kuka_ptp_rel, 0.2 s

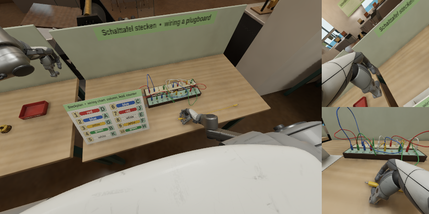R joints -6 48 -47 90 -28 -8 116, 440 -269 806, 9 57 -82, 99 -17 0, 12, tips 16 30 122, 18 71 124, 6 47 80, -11 43 71. L joints 61 73 -63 116 54 -65 58, 673 315 1211, 0 5 -100, -100 9 0, 12, tips 16 -30 122, 18 -71 124, 7 -47 80, -11 -43 71. Torso joints 927. Base. Head -17 59. Camera 119 -19 1610, 49 -15 -86, -28 -96 0

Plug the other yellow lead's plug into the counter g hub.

R: PTP_REL {A1 0.21, A2 -0.55, A3 0.05, A4 -0.81, A5 0.04, A6 0.32, A7 -0.27}
R: GRIP(12.7)
L: PTP_REL {A1 0.03, A2 -0.07, A3 -0.02, A4 -0.11, A5 0.03, A6 0.00, A7 -0.05}
